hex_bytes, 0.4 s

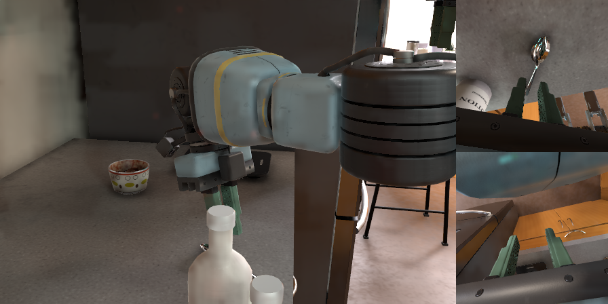R 406 44 834, 0 100 0, -15 0 -99, 40. L 5 303 556, 20 96 -20, 70 0 72, 19. Camera 363, 1 31 95, 100 -2 0

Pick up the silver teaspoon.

8007FF800800800800A2186C83097D80C95D835D61
